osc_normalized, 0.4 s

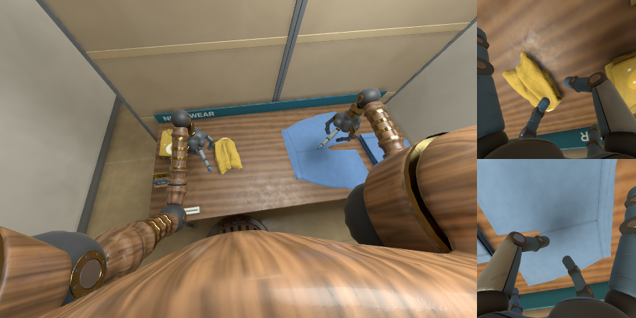R 548 -657 188, 0 0 -100, 87 49 0, 45, tips 0 -33 179, 146 0 157, 0 32 179, -146 0 158. L 596 119 150, 0 -14 -99, -25 96 -14, 49, tips 0 34 179, 146 0 158, 0 -35 179, -137 0 165. Base. Camera 98 -13 969, 44 -7 -89, -16 -99 0

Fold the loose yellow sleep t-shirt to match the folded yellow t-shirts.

[0.000, -0.002, -0.001, 0.000, 0.000, 0.000, 0.53, 0.000, 0.000, 0.000, 0.000, 0.000, 0.000, 0.000, 0.000, 0.000, 0.000, 0.000, 0.000, -0.012, -0.153, 0.004, 0.000, 0.000, 0.000, 0.50, 0.000, 0.000, 0.000, 0.000, 0.000, 0.000, 0.000, 0.000, 0.000, 0.000, 0.000, 0.000, 0.017, 0.150, -0.003]
